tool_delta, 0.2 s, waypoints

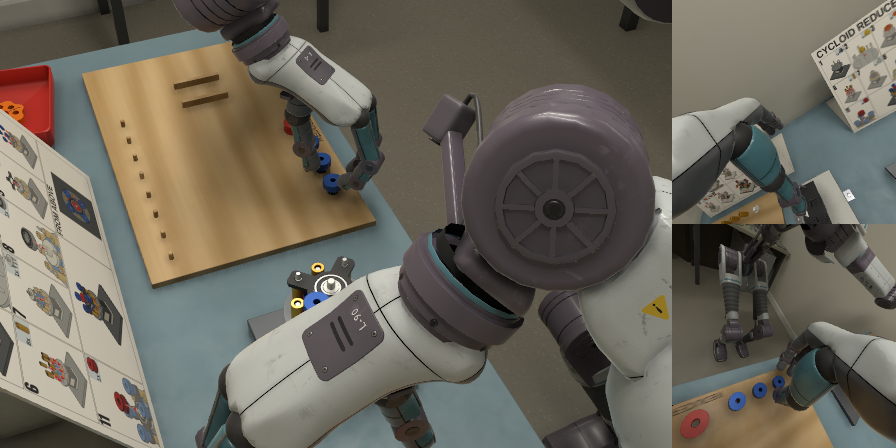R 0 686 770, 0 100 0, 90 0 -43, 29, tips 21 33 154, 34 82 155, 9 83 154. L -11 491 268, 0 100 0, 93 0 37, 119, tips 22 14 152, 30 -130 154, 6 -130 154. Camera 1538, 1 72 70, 100 -1 0

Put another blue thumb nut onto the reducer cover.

R500500512500500502500t500500500i500500500m500500500 L500500500
